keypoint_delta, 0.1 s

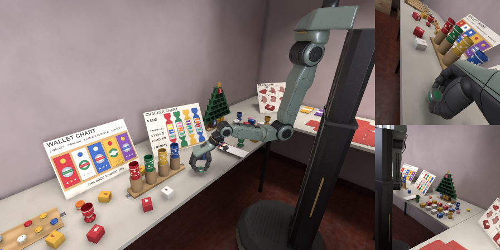R 63 684 900, 0 100 0, -100 0 -6, 31, tips 19 32 148, 31 82 150, 8 82 150, -13 48 74. Base. Camera 727, -1 42 91, 100 2 0

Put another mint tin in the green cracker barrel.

R495456498485499500514499502t501508498i499495499m500497499r500500497 B500500500
